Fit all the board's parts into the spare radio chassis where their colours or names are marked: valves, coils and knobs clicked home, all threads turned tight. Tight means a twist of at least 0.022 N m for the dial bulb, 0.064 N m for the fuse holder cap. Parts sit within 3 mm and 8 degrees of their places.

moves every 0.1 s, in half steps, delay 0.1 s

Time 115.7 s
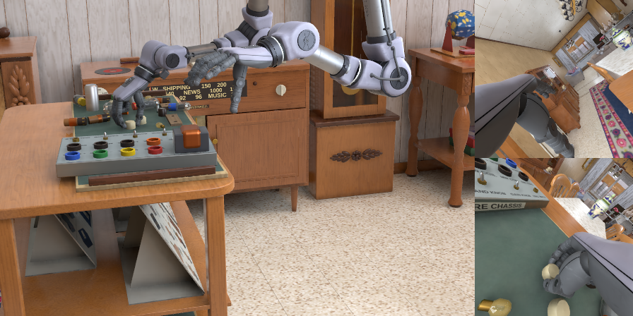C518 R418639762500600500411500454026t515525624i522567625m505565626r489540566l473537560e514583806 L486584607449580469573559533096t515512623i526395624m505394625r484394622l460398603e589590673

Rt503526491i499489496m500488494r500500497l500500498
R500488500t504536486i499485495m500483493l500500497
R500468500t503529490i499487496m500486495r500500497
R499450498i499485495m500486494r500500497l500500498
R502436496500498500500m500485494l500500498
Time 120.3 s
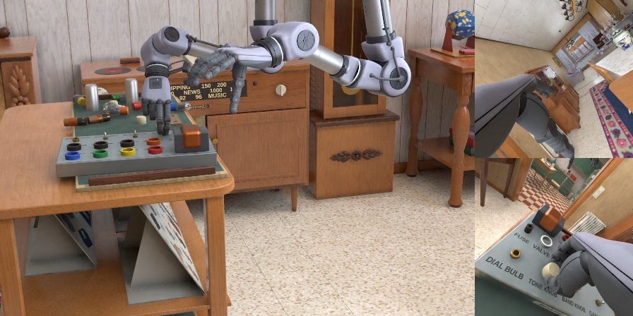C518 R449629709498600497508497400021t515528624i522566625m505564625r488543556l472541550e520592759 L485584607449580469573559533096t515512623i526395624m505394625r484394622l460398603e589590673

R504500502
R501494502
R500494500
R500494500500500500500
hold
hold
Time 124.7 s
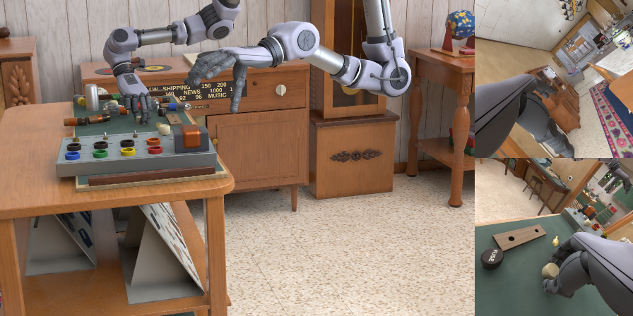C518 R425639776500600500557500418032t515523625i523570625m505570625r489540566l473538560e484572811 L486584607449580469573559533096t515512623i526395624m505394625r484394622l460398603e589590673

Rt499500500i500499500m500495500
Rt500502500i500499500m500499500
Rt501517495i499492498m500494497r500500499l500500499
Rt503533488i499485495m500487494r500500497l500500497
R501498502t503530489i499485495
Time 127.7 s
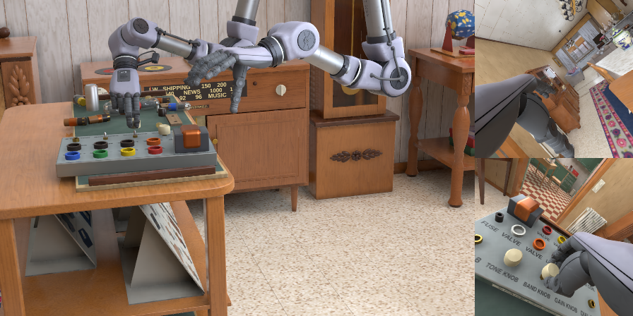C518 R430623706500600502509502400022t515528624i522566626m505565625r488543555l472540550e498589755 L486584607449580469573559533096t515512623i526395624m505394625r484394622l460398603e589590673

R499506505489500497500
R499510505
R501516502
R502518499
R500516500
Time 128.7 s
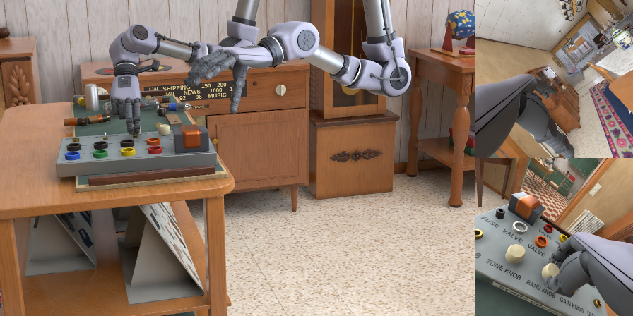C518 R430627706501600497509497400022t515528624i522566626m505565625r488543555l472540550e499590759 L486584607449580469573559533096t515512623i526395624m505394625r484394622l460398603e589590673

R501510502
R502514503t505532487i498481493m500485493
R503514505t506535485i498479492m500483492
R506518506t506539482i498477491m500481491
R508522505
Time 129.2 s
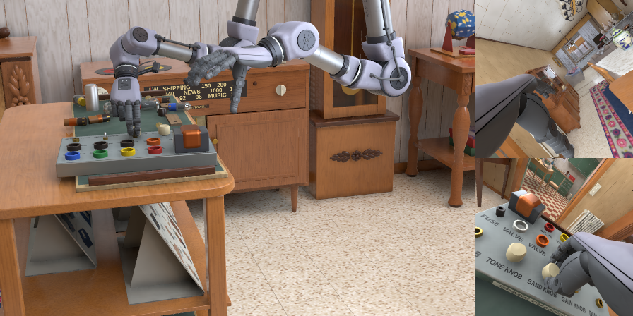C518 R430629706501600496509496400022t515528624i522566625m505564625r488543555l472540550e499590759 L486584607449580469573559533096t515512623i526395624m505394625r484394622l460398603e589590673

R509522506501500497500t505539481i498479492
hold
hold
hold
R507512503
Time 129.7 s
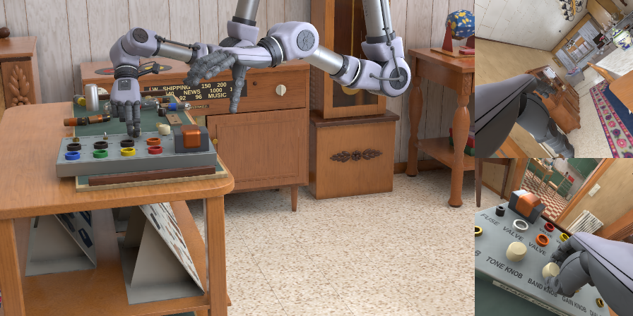C518 R430629706501600495509495400021t514529623i522567625m505565625r488543555l472540550e499590760 L485584607449580469573559533096t515512623i526395624m505394625r484394622l460398603e589590673

R504504502
R503498501502500499500
R502492499
R500492500
R500492500
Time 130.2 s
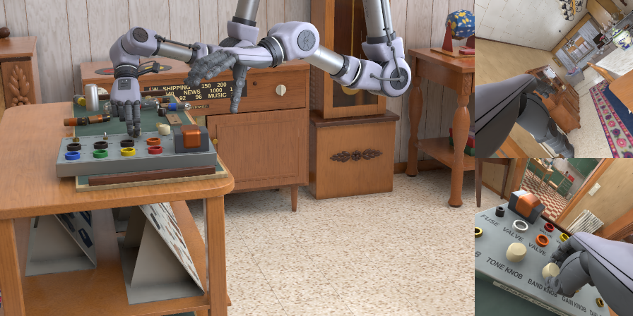C518 R430629706501600496508496400022t514529623i522567625m505565625r488543555l472540550e499590760 L486584607449580469573559533096t515512623i526395624m505394625r484394622l460398603e589591673

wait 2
R500496500t503521493i499489497m500490496
R500498500t501500500i500499500m500499500
Rt500499500i500501500m500501500
hold
Rt500500499i500501500m500501500
R500498500
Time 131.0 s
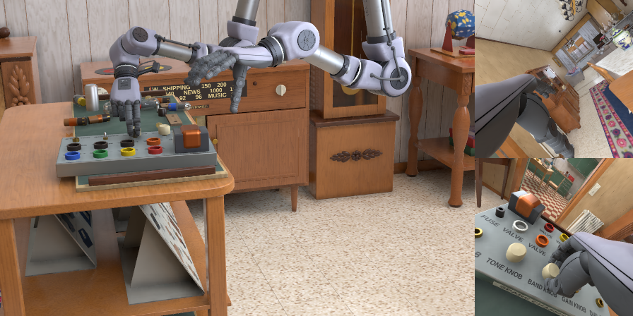C518 R430629706502600496509496400026t514527624i522569626m505567626r488543555l472540550e499590760 L486584607449580469573559533096t515512623i526395624m505394625r484394622l460398603e589590673

R500484500t500496500i500504500m500504500
R500464500t501491500i501509499m500509499r500498504l500499504
R498448504502502499500t501489501m500510499r500499505l501498506
R496438509503506498500t501494501i500504500m500505500r500499505l501498506
R494440520507514496500t500499500i500499500r500499506l500499505
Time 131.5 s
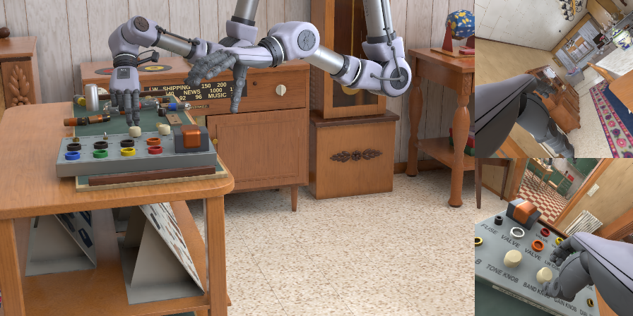C518 R430620707502600497507497400045t515517624i523577625m505577625r488542559l473538555e498590759 L486584607449580469573559533096t515512623i526395624m505394625r484394622l460398603e589590673

R490442537511524491500t500502500m500498500
R482458558515536486500i500499500r500499504l500500502
R474470577520548483500r500499502
R471480588522556482500
R471486590521558485500
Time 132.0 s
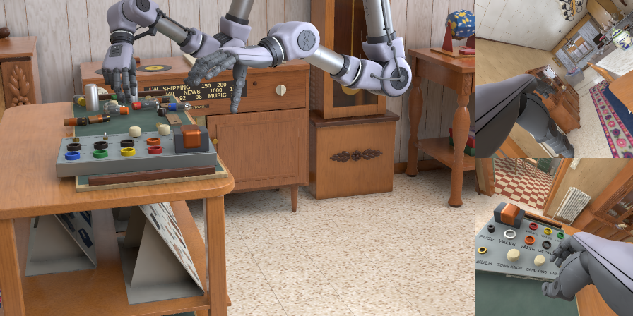C518 R426608722514599508475511404043t515518624i523576625m505576625r489540565l473538559e492588768 L486584607449580469573559533096t515512623i526395624m505394625r484394622l460398603e589590673

R471490595520560488500
R472494597519560489500
R471498602519560493500
R469500603518560499500
R468502609516560500500
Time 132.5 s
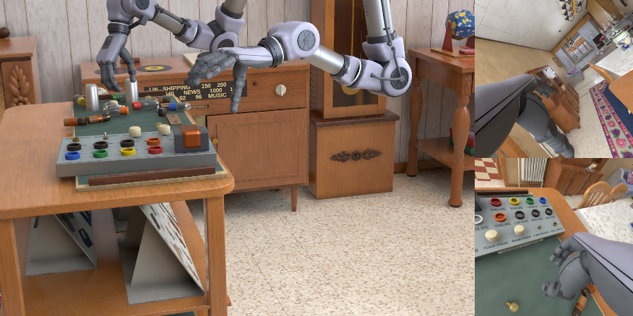C518 R418606749530595513430531436043t515518624i523576625m505575625r489540566l473538559e487583792 L486584607449580469573559533096t515512623i526395624m505394625r484394622l460398603e589590672

R469504610515558502500
R471506609514558508500
R472510608513554511500
R472512611511552514500
R472514611508548516500
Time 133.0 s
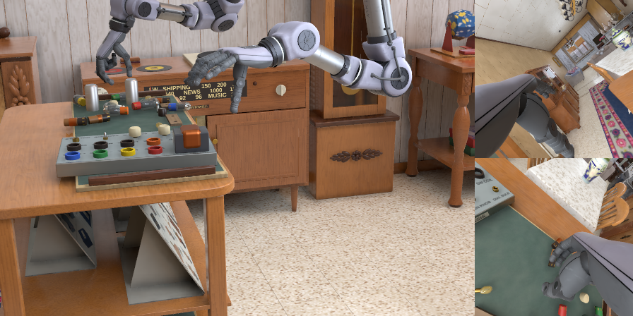C518 R410608779531595508406532486042t515518624i523576625m505575625r489540566l473538559e487567820 L486584607449580469573559533096t515512623i526395624m505394625r484394622l460398603e589590672

R473516610506544517500
R472520611505542520500
R473524610502538522500
R475528604500532523500
R474532603499530522500
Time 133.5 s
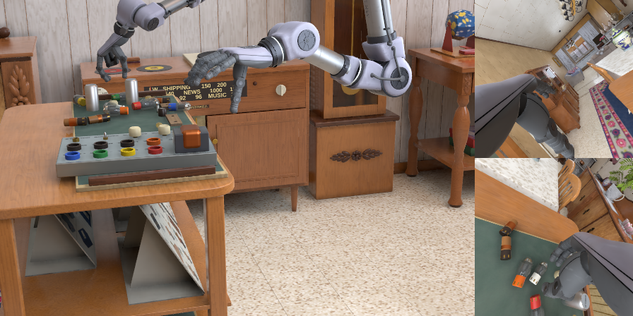C518 R403612806518598503404516522042t515518624i523576625m505575625r489540566l473538559e488541840 L486584607449580469573559533096t515512623i526395624m505394625r484394622l460398603e589590672

R476538599496526521500
R482546579497520518500
R490550553498514513500
R495550526500508507500
R498540508
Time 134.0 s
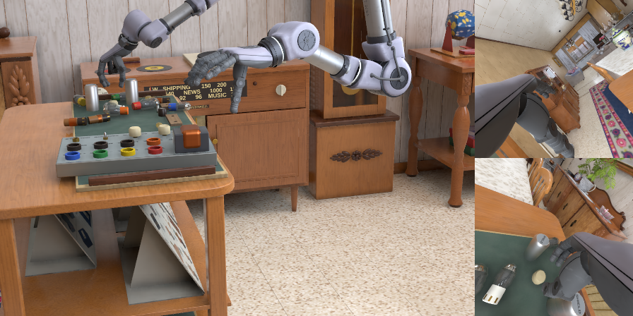C518 R397624830501600499409501542042t515518624i523576625m505575625r489540566l473538559e493543841 L486584607449580469573559533096t515512623i526395624m505394625r484394622l460398603e589590673

R500522500
R501508497
hold
hold
hold
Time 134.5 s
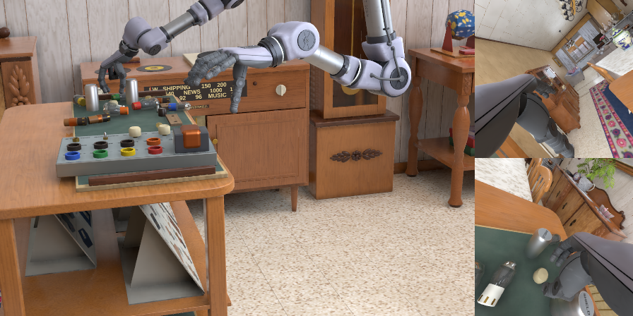C518 R397628830500600500409500542042t515518624i523576625m505575625r489540566l473538559e495552837 L486584607449580469573559533096t515512623i526395624m505394625r484394622l460398603e589590673

hold
R496514498501500502500
R492530498
R495540496
R496540498t500501500i500499500m500499500
R499534498t500504500i500496500m500495500
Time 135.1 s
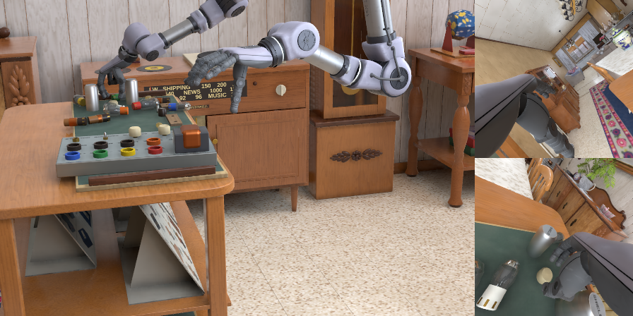C518 R396634830500600500409500542042t515518624i523576625m505575625r489540566l473538559e496559832 L486584607449580469573559533096t515512623i526395624m505394625r484394622l460398603e589590673

R500526500i500496500
R500512500t500504500i500496500m500495500
Rt500504500i500496500m500495500
Rt500504500i500496500
R500500500t500504500i500496500m500495500
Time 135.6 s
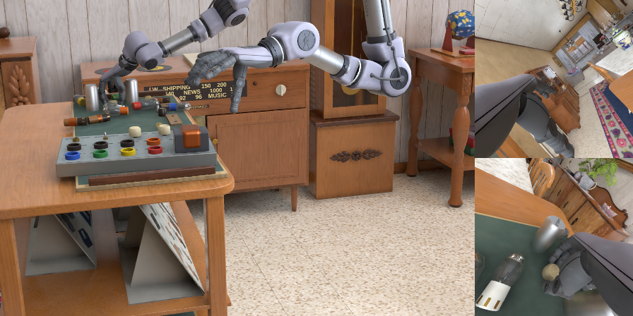C518 R395639830500600500409500542032t515523624i523571625m505569625r489540566l473538559e496564827 L486584607449580469573559533096t515512623i526395624m505394625r484394622l460398603e589590673

Rt500504500i500496500m500495500
Rt500499500i500496500m500501500
Ri500495500m500501500
Rt501509498i500497499m500495498
Rt502526493i499491497m500488496r500500498l500500498
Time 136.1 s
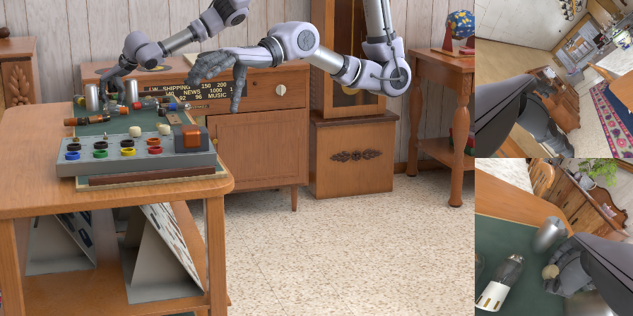C518 R395639830499600500409499542027t515524625i522566625m505567625r489540566l473538559e496564827 L486584607449580469573559533096t515512623i526395624m505394625r484394622l460398603e589590673

Rt503528491i499490496m500487495r500500497
R500490500t503530489i499487495m500486494l500500497
R500470500t503528489i499486495r500500497
R500452500t503527490r500500497l500500498
R501438497l500500498
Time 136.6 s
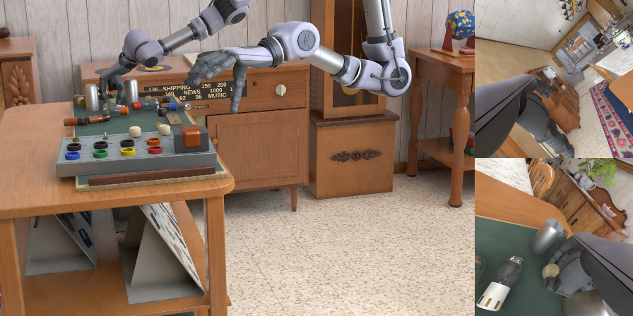C518 R395636829499600500409499542022t515528624i522566625m505565625r489540562l473538556e496562829 L486584607449580469573559533096t515512623i526395624m505394625r484394622l460398603e589590673

R501432486501496497500t503529489i499485495m500485493r500500497l500500498
R503434470500494496500t504533486i499483494m500483492l500501498
R507440446500490493500t504536484i498481494m500481492r500501497l500501498
R510450421501484490500t505538482i498480493m500480491l500501498
R511460399500480488500l500501498
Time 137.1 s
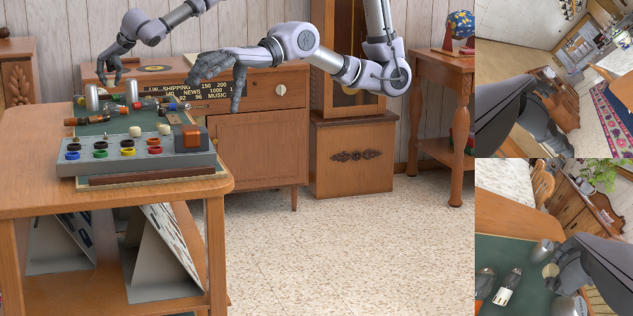C518 R396619823502600501408501538021t514529624i522566625m505564625r489540558l473539553e492544841 L486584607449580469573559533096t515512623i526395624m505394625r484394622l460398603e589590673

R511468388500476488500i498478492m500483492r500501499
R512472381499472487500
R513480380499470487500
R513484380498468489500t506536483r500501499l500501499
R513486380497466490500
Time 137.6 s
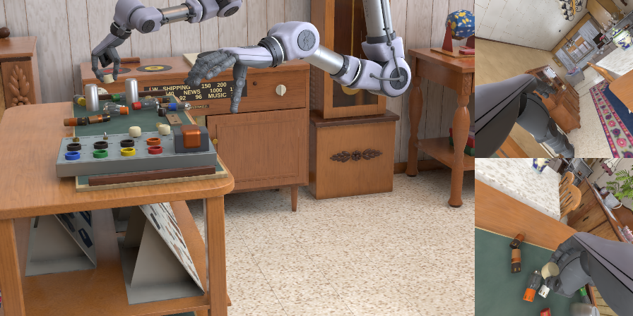C518 R400611793512599503402512516020t514530623i522567625m505563625r488542556l472540551e491561828 L486584607449580469573559533096t515512623i526395624m505394625r484394622l460398603e589591673

R513490380496464493500
R513494380494462494500
R515496378495460496500
R515498378495456499500
R516502380493456500500
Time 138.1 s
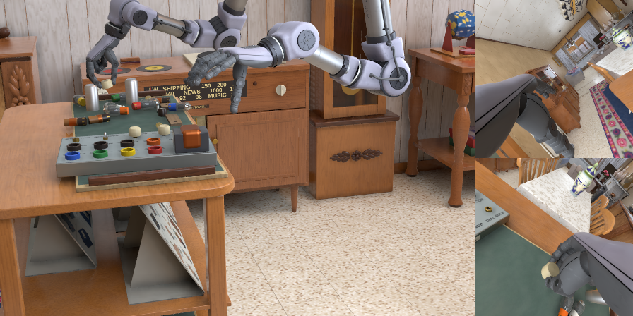C518 R404608760517598504403517481020t514530623i522567625m505563625r488543556l472540550e489582796 L486584607449580469573559533096t515512623i526395624m505394625r484394622l460398603e589591673

R517506382492454502500
R516508380493452507500
R515512383492452510500
R517518382490452511500
R517524386491454512500
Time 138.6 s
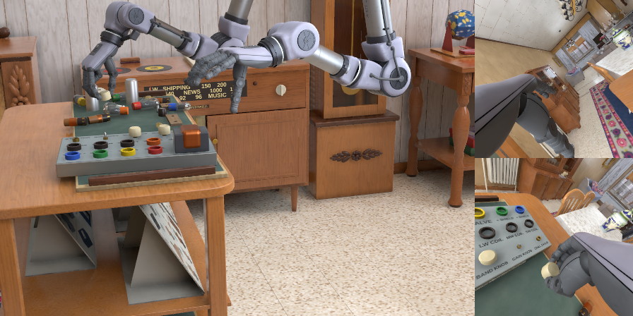C518 R407609730512599504418512444020t514530623i522567625m505563625r488543556l472540550e491588765 L486584607449580469573559533096t515512623i526395624m505394625r484394622l460398603e589591673

R515530402491458512500t507536483
R513540424492466510500
R506542456495480508500
R504542479496490505500
R500532493
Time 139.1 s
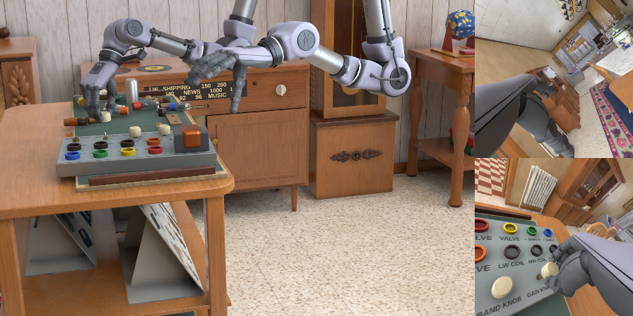C518 R411618704501600500444500417020t515529624i522567625m505563624r488543556l472540550e496588750 L486584607449580469573559533096t515512623i526395624m505394625r484394622l460398603e589590673

R500516500t505530488i498481494m500486494
R500502500500500500500t505525491i499484495m500488495
hold
hold
R497502507496500500500
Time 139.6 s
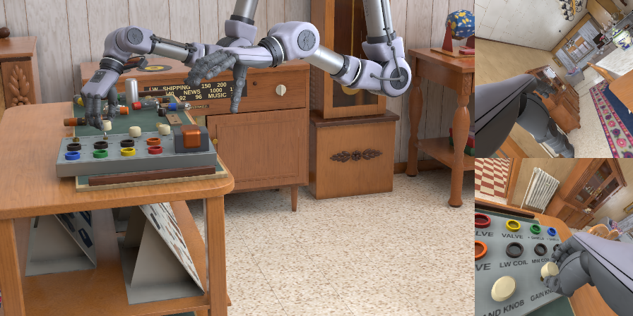C518 R411623702500600499447499416021t517529624i522567625m505563624r488543556l472540550e497588750 L486584607449580469573559533096t515512623i526395624m505394625r484394622l460398603e589590673

R497506511494500501500
R499512510496500500500t502526490m500490495
R500518504
R500518500
R500516500
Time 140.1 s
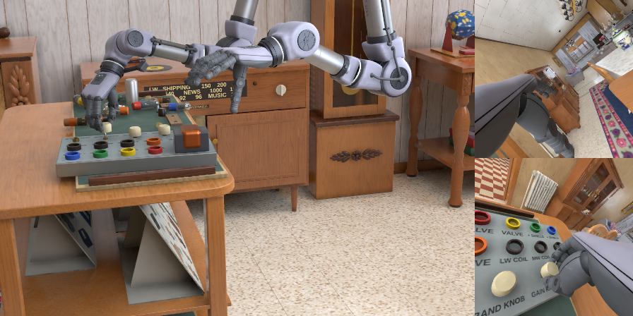C518 R410625704500600495447496416021t517529624i522567625m505563624r488543556l472540550e497589753 L486584607449580469573559533096t515512623i526395624m505394625r484394622l460398603e589590673

R500512500
hold
Rt502525491
hold
hold
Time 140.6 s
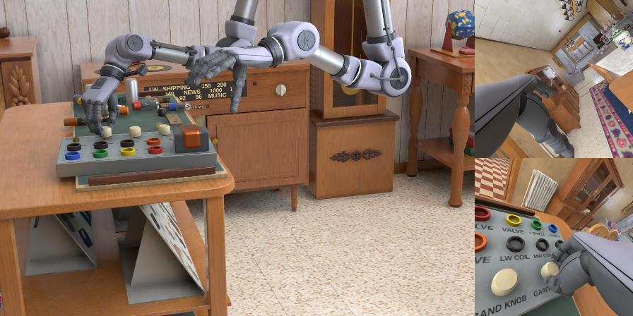C518 R410628704500600495447496416021t516529624i522567625m505563624r488543556l472540550e497589754 L486584607449580469573559533096t515512623i526395624m505394625r484394622l460398603e589590673

R500504500
R500508500
R503512501
R505516504
R508522505t502527490i499482494m500488496
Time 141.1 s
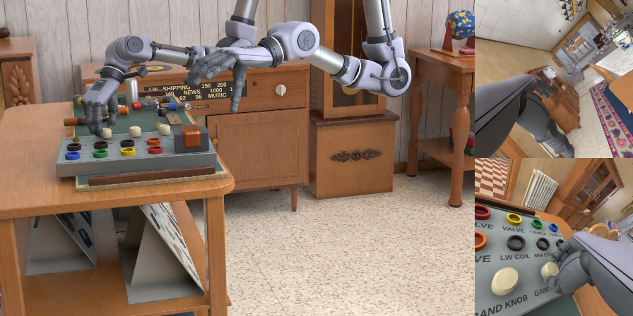C518 R410629704499600495447496416021t516529624i522567625m505563624r488543556l472540550e497589754 L486584607449580469573559533096t515512623i526395624m505394625r484394622l460398603e589590673

R510526505t503531487i498480493m500487494
R510526505t503534485i498478492m500485494
Rt504537483i498479493m500483492
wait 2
R508516505
R507508503
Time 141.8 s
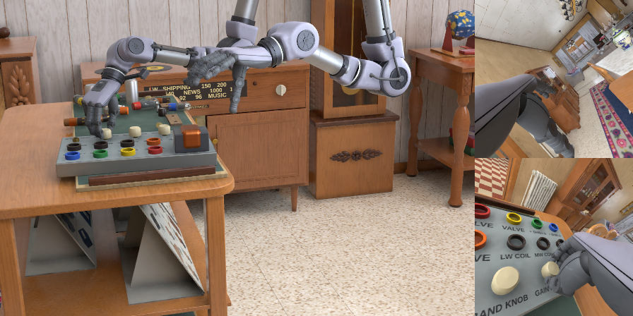C518 R410630704498600494446494416020t515530623i522567625m505563624r488543556l472540550e498589754 L485584607449580469573559533096t515512623i526395624m505394625r484394622l460398603e589590673

R503500501
R500494500
R500492500
hold
hold
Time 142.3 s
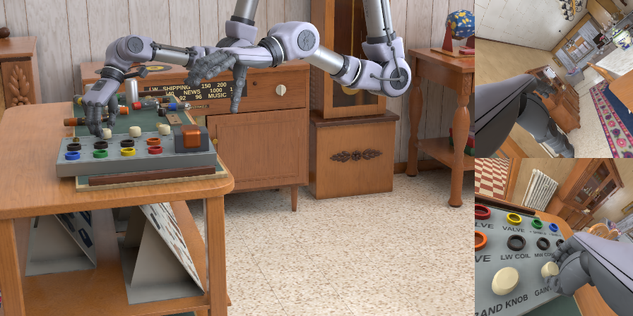C518 R410629704500600495446496416020t515530624i522567625m505564625r488543556l472540550e497589754 L486584607449580469573559533096t515512623i526395624m505394625r484394622l460398603e589591673

R500496500t502519493i499489497m500490496
R500498500t501500500i500499500m500499500
Rt500499500i500501500m500501500
hold
R501500502t500500499i500501500m500501500
R500498500i500501500m500501500
R500482500t500496500i500504500m500505500
R500464500t500490500i501508499m500510499r500498505l500499504
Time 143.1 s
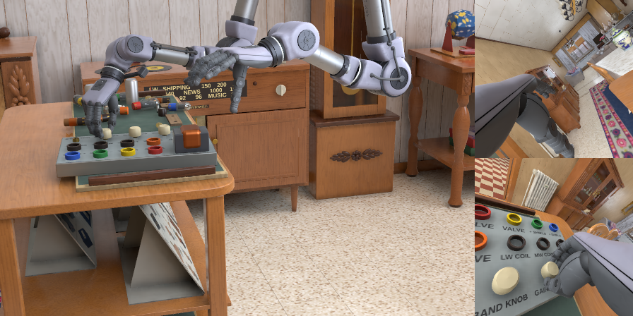C518 R410629704500600495446496416025t515527624i523570626m505566625r488543556l472540550e497589754 L486584607449580469573559533096t515512623i526395624m505394625r484394622l460398603e589590673

R500446504500504500500t500489501i501509499m500511499r500497506l500499505
R505440511499508498500t500497501i500501500m500502500r500497507l500499505
R511446526498518497500t500499500i500499500m500500501r500499506l500499504
R518456545497532495500t500501500i500497500l500499504
R528478565495546491500i500498500l500499503
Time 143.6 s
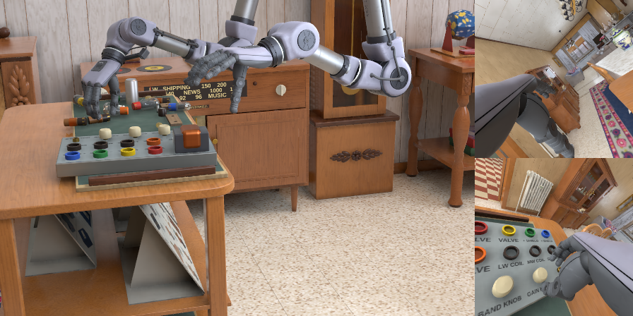C518 R411617705500600495443495418043t515518624i523577625m505575625r489539562l473539555e498589754 L486584607449580469573559533096t515512623i526395624m505394625r484394622l460398603e589590673

R533498581492556491500l500499502
R536506590489562490500r500500501
R537508592489564493500
R537508588490562495500
R540508588488564496500
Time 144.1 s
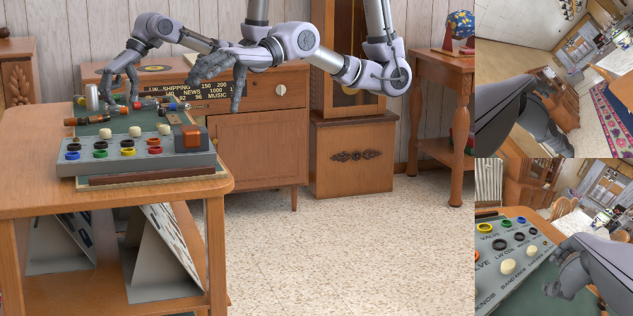C518 R420613728502599485408496461041t515519624i523574625m505575626r489540566l473538559e514592771 L486584607449580469573559533096t515512623i526395624m505394625r484394622l460398603e589590672

R539508591488564496500
R539508591487564498500
R539508591488564500500
R540508588487564501500
R540508588488564503500
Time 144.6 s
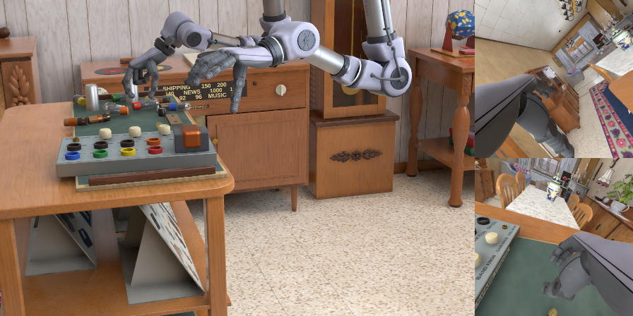C518 R431615752492596475402497520041t515519624i523574625m505575626r489540566l473538559e532588791 L486584607449580469573559533096t515512623i526395624m505394625r484394622l460398603e589590672

R540508585489562505500
R540510585490564506500
R541510590491566508500
R540510588491564508500
R540510585492564510500
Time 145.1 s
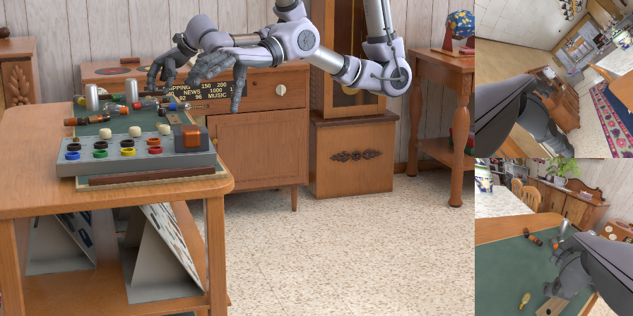C518 R441616776471592474431498572041t515519624i523574625m505575626r489540566l473538559e546578807 L486584607449580469573559533096t515512623i526395624m505394625r484394622l460398603e589590672

R539510584495564510500
R540510585495564510500
R538510582497562511500
R535512577499560510500
R529522559498548508500
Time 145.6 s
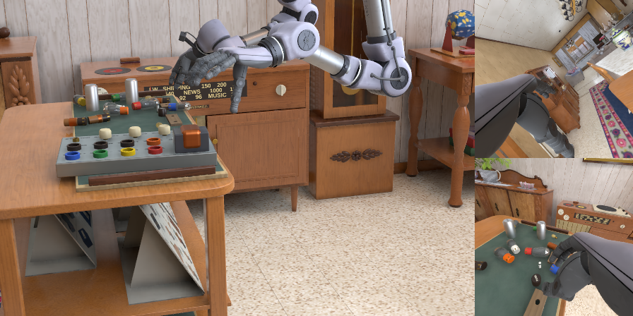C518 R452618800451587492483500599041t515519624i523574625m505575626r489540566l473538559e550569818 L486584607449580469573559533096t515512623i526395624m505394625r484394622l460398603e589590673

R521532546500536507500
R511538526502520503500
R506536510502510499500
R501522502
R500508500500500500500
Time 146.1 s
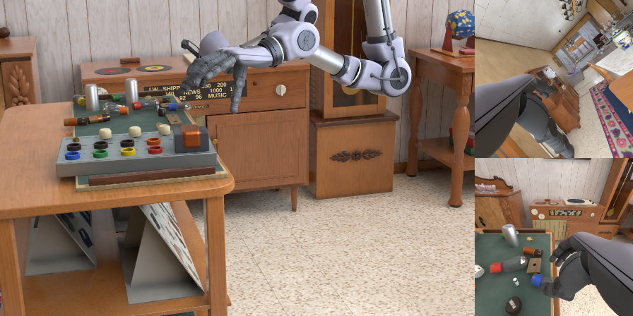C518 R457626810446584506511500599041t515519624i523574625m505575626r489540566l473538559e550569817 L486584607449580469573559533096t515512623i526395624m505394625r484394622l460398603e589590673

hold
hold
R500514500499500498500
R498530501
R499540498501500497500
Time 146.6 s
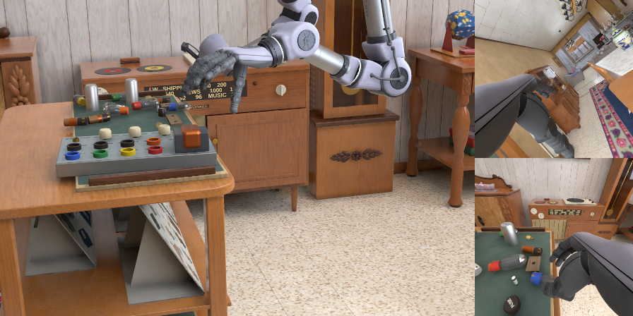C518 R457628810446584506511500599041t515519624i523574625m505575626r489540566l473538559e550570816 L486584607449580469573559533096t515512623i526395624m505394625r484394622l460398603e589590673

R499542498500500496500t500501500i500498500m500497500
R499536498t500504500i500495500m500494500
R500524500
R503514501t500504500i500495500m500494500
Rt500504500i500495500m500494500
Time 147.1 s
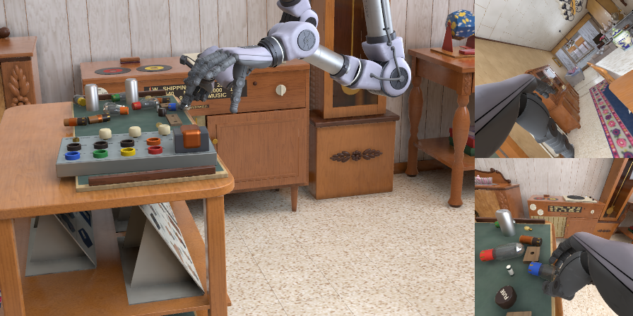C518 R456637810448585506512500599036t515520624i523571625m505571626r489540566l473538559e549574812 L486584607449580469573559533096t515512623i526395624m505394625r484394622l460398603e589590673

Ri500495500m500494500
Rt500504500i500495500m500494499
Rt500499500i499495500m500497499
Rt501514497i499493498m500493497r500501499l500500499
Rt503530490i499487495m500487494r500500497l500500497
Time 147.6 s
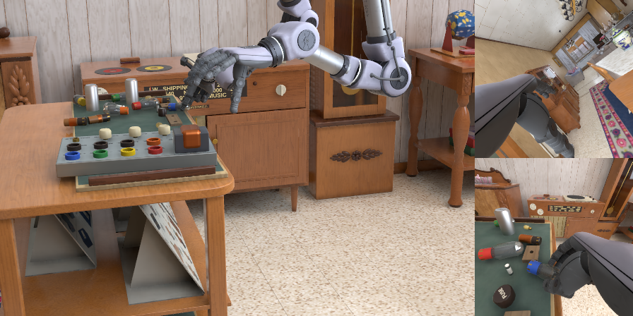C518 R456638810448585506512500599026t515523624i522565626m505563626r489540566l473538559e549574811 L486584607449580469573559533096t515512623i526395624m505394625r484394622l460398603e589590673

Rt505542481i499482492m500482490
R500496500t505540482m500482491r500500497
R500482500t505540482i498480492m500480490r500500497l500500498
R498464501i498479492r500500497l500500498
R497446499r500500497l500500498
